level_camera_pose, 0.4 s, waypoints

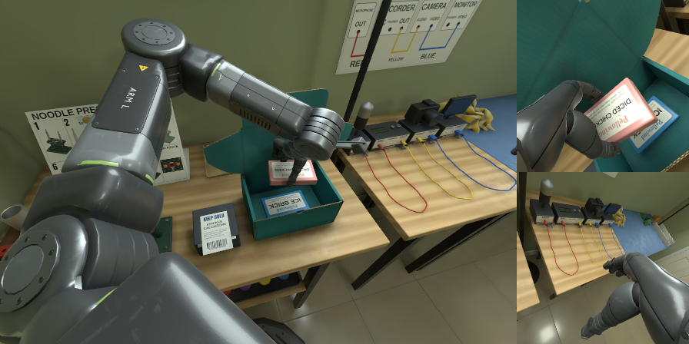R 441 248 240, 0 100 0, 61 0 79, 96, tips 15 -12 123, 21 106 124, 4 106 125, -13 107 122, -28 104 102. L 79 415 399, -17 98 -2, 5 -1 -100, 74, tips 15 -3 124, 24 -92 125, 6 -92 125, -10 -43 56, -22 -42 51. Base. Head 37 46. Camera 595, 0 73 69, 100 0 0
R610562310500600500561500579096t500500500i500500500m500500500r500500500l500500500 L520604350483598498505499400074t500500500i500500500m500500500r500500500l500500500 B500500500 E500500

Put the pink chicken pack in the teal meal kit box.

L519630350483599496523500403059t502470497i499516500m500514499r500501500 E499500
